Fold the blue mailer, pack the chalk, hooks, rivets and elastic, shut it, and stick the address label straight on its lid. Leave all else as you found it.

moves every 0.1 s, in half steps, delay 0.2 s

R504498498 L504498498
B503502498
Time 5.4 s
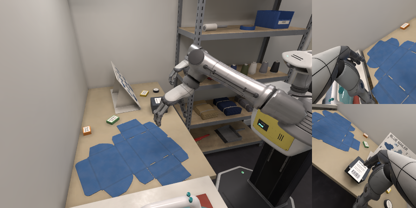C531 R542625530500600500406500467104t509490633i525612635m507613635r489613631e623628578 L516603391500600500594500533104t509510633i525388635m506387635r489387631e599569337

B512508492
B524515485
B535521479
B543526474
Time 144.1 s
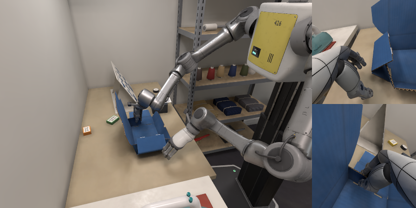C531 R470665470486598489475507597000t517542634i524557636m506556634r489553632e547584504 L519661404477594525575500567066t512490634i524408636m506408635r489407632e598604335

Rt501521492
R502510499499500498500t501521492
Rt501522492r500497498
Rt501522491 L501502502502500499500
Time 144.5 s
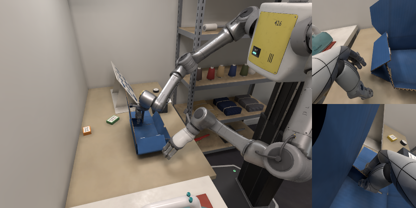C531 R472668470486598487478510597000t517542634i524557636m506556634r489552631e548584505 L519661404477594525575500567066t512490634i524408636m506408635r489407632e598604335

R504512498t501522491 L495510504509502490500
R504514498t501521492 L489518511516504481500
Rt501521492 L489512520512504487500
Rt502522491 L491500530503500497500
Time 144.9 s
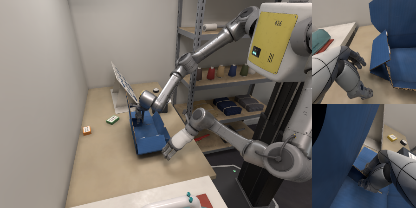C531 R472668470486598487478510597000t517542634i524557636m506556634r488553631e548585505 L519663405483594530575493566066t512490634i524408636m506408635r489407632e597604335

R503514501t502522491m500497499 L491492536494488507500e483514544
Rt502522491 L493488540489478511500e485520563
Rt502522491 L494488539489478511500e486522566
Rt502522491r500498499 L492492533492480507500i501500500
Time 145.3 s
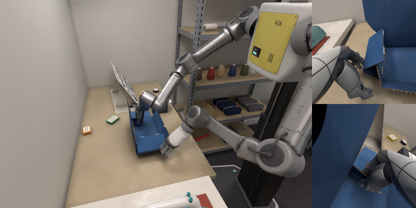C531 R472668470486598487478510597000t517542634i524557636m507555634r489552631e548585505 L516663412482594530572492569067t512490634i524407636m506408635r489407632e594605340

Rt502522491 L482494518496488500500
Rt502522491 L469492504500498494500i501501500
Rt502522491 L464492497501504493500
Rt502522491 L464494497500508496500
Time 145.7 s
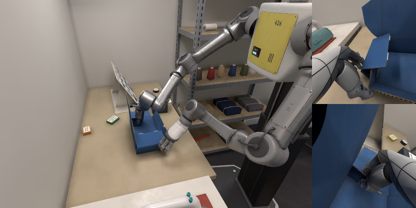C531 R471668470486598486478510597000t517542634i524557636m507555634r488553631e548585505 L513661417476594523563497577068t512491634i525407636m506408635r489407632e591609352

Rt502522491 L468492500496518495500
Rt502522491 L474492504493524494500t500499499e464474487
Rt502522491 L481494508490526497500e469474487
Rt502522491 L489496509491524499500i500501499e477482492
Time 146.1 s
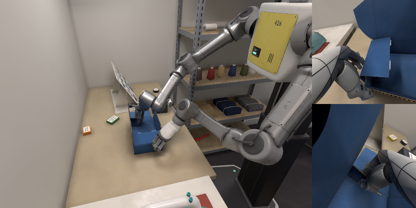C531 R471668470486598486478510597000t517542634i524557636m507555634r488552631e548584505 L506660416483596524570495571068t512492634i525407636m506408635r489407632e586606352

R506514500t502522491 L494498507494514500500
Rt502522491 L498498505498506501500i502501500
Rt502522491i497484493
Rt502522491 Lt500498501i503500501
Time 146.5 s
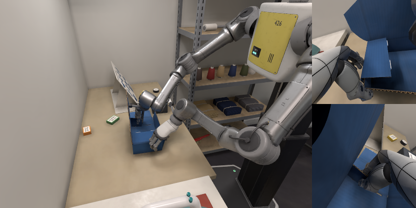C531 R471668470486598487478510597000t517543634i524557636m507556634r488552631e548584505 L504660417487597520579498561068t512492633i523408635m506408635r489407632e581602350

Rt502522491 Li502503501m500502500r500501500
Rt502521491 L499498503504500498500i502505500m500505500r500505500
Rt502521491 L500498500505500496500t500499500i502509500r500508500
Rt502521491 L498500501501500497500t500501500i501505500m500505500r500505500
Rt502521491 L497500503500498500500i501505500m500505500r500505500
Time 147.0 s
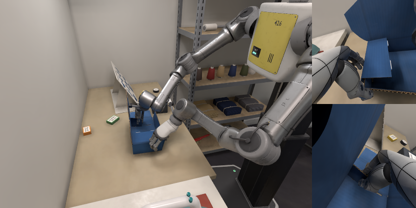C531 R471668470486598487478510597000t517543634i523557636m507556634r488552631e548584504 L504660416488597521579496561066t512492634i524409635m506411635r489410632e581602349

Rt502521491 L497500503499496503500i501505500
Rt502521492 L497500503499496503500m500503500
Rt502521492 L497500503t500499500i501505500
Rt502521492 L494500502500498500500i501501500
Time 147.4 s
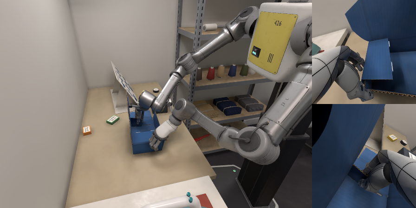C531 R471668470486598487478510597000t517543634i523557636m507556634r488552631e548584504 L503660416487597520577497563064t511494634i524412635m506416635r489416632e581602350

Rt502521492 Lt500494500i501502500r500503500
Rt502521491 Lt501489500i501503500m500502500
Rt502521491 Lt501487500i500506499m500503499
Rt502521491 Lt500490500
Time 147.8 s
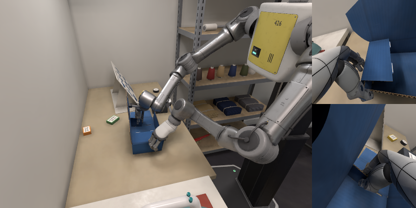C531 R471668470486598487478510597000t517543634i523557636m507555634r488552631e548584504 L502660416487597520576497565061t511493634i524414635m506418635r489418632e581602351

Rt502521492 Lt500490499i501511499m500505499r500504500
Rt501521492 Lt499492499i501511499m500505500r500506500
Rt501521492 Lt499493499i501511499m500504500
Rt501521492 Lt500491499m500504500r500504500
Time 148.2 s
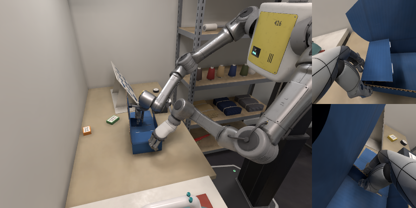C531 R471668470486598487478510597000t517543634i523557636m507555634r488552631e548584504 L502660415487597520576497565049t513485634i524416635m506423634r489422632e581602351

Rt501521492 Lt500493499r500504500
Rt501521491 Lt500495500i501507500
Rt501521491 Lt500497500i501506500m500500501
Rt501521491m499497498 Lt500498500
